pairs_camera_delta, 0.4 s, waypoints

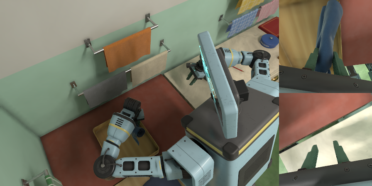R 350 -83 1376, -30 62 73, -30 -78 55, 40. L -28 180 1158, 4 56 83, 98 -17 7, 35. Base. Camera 1220, -3 -55 -83

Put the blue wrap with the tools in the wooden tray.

R: position x=+0 y=+0 z=+1 rotation rx=+0.2 ry=+0.3 rz=-0.6 | L: position x=-40 y=+31 z=-7 rotation rx=-0.3 ry=-7.7 rz=-10.8 grip=-3 | base forward=+0 left=+0 turn_left=+0.0
